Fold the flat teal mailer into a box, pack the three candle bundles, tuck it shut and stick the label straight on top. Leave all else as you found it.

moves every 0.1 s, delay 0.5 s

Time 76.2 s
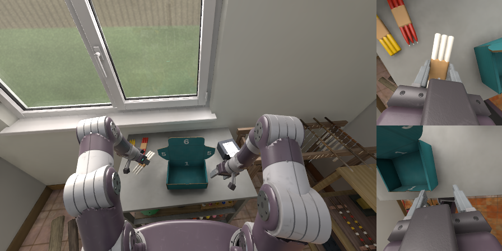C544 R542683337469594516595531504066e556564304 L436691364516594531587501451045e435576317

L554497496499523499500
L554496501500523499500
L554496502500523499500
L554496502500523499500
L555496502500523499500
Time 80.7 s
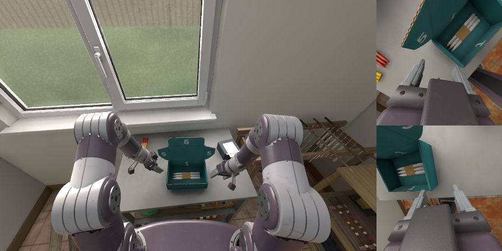C544 R542683337469594516595531504066e556564305 L457679353530593523557502418071e446564308

L476512549502476500500
L477513550502477500500
L478515549502478500500
L477517549502479500500
L476519546502479500500
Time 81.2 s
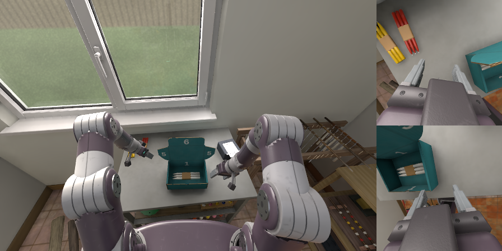C544 R542683337469594516595531504066e557564305 L438682375517592536589501454071e438571315

L477522540503481500500
L484526526502488500500
L492527512
L497517503
L499505500502499501500
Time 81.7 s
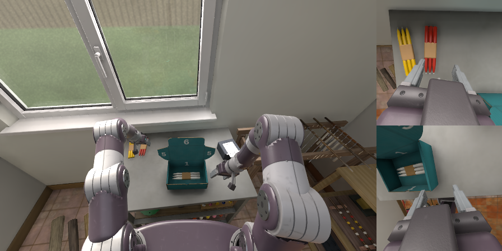C544 R542683337469594516595531504066e556564304 L425690401502591541600500494071e436588327

hold
hold
L499510501500503500500
L497520503500505500500
L497521502500504500500
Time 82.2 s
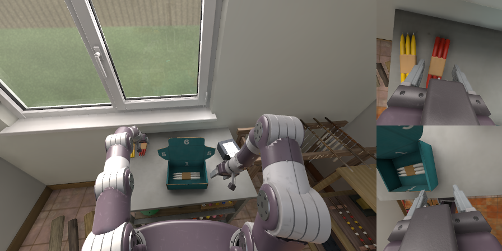C544 R542683336469594516595531504066e557564304 L420702411497591542600500508071e435609332

L499515500
L501508498
hold
L501499499
hold
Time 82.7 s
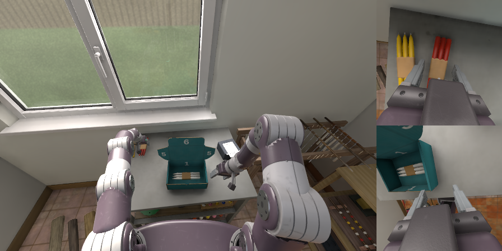C544 R542683337469594516595531504066e556564304 L419707412498591542600500504071e434615332

hold
L500499498500500500460
L500499498500500500460
L500498499500500500460
L501498499500500500490
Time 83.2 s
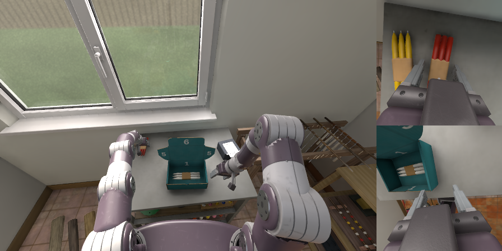C544 R542683337469594516595531504066e556564304 L419711413498591542600500504071e434621331

L501499499500500500490
L500499499501500500490
L500496498
L501486496500500500500
L503474493500501500500
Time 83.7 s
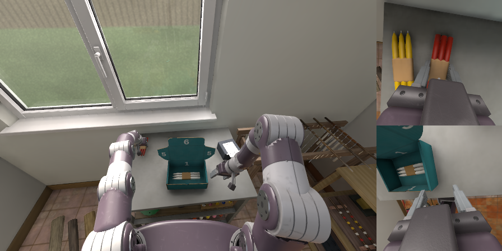C544 R542683337469594516595531504066e557564304 L419711413498591542600500504045e434621331

L509470480500504500500
L515473464499507500500
L518477455499509499500
L518483451499509499500
L517487449499511500500
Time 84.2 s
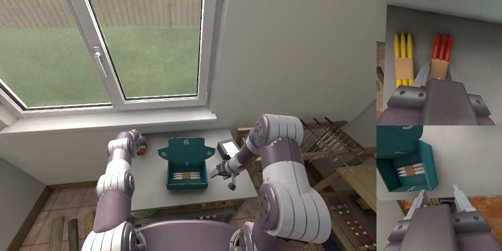C544 R542683337469594516595531504066e557564304 L419707412498590543600500503045e434618331

L517489447499513500500
L517491446499515500500e501478473
L516492446499516500500
L515492447499517499500
L516493448499517499500
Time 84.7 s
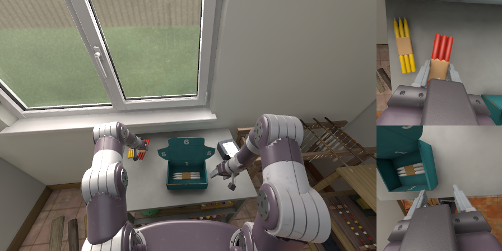C544 R542683337469594516595531504066e556564304 L427695392504590543599500490045e435591327

L518493449499518499500
L523493452499519499500
L533494460499522500500
L543495471500525500500
L550496484500525499500
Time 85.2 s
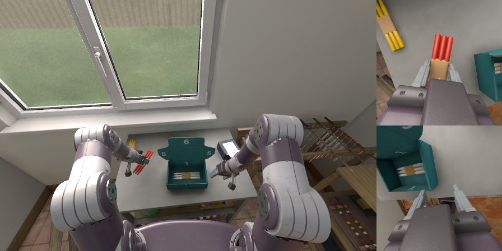C544 R542683337469594516595531504066e556564305 L435691364516590540592501462045e436579311

L553496495500524499500
L554497500500523499500
L553497502500523499500
L553496502500523499500
L553496502500522499500
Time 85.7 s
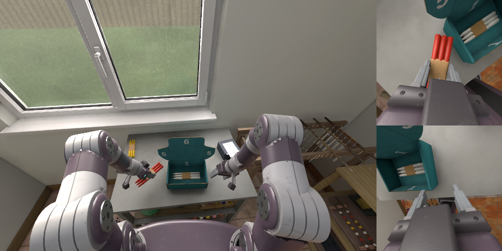C544 R542683337469594516595531504066e556564305 L452688344529591530570501429045e441573299

L554497502500522499500
L551497503500522499500e529504515
L542501502500518499500e524507513
Re500500500 L530505501500513499500e518509510
L516504500
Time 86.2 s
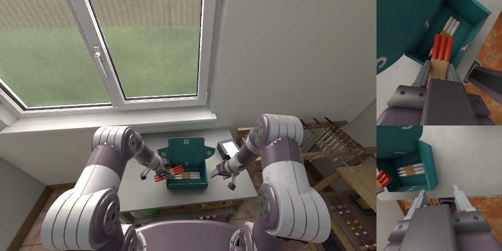C544 R542683337469594516595531504066e556564305 L481687344539591515534500406045e455572304

L504500499501502499500
hold
hold
L500511507
L500524514
